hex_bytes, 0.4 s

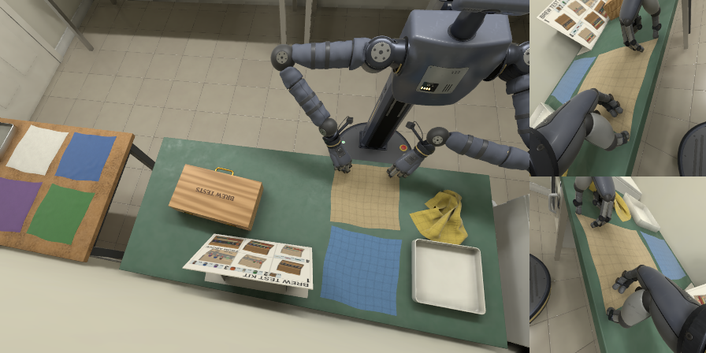R 228 1142 480, 0 100 0, 57 0 -82, 36, tips 15 22 124, 23 73 126, 6 73 125, -10 40 66, -21 39 59. L 459 1142 443, 0 100 0, 80 0 60, 36, tips 15 -22 124, 23 -72 125, 7 -72 126, -10 -40 66, -22 -39 60. Base. Camera 1960, -9 93 35, 100 10 0

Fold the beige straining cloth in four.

80A8068458008008009F68008008008008008008008008008008008008008008008007FC84A8008008009FD800800800800800800800800800800800800800800800800800800
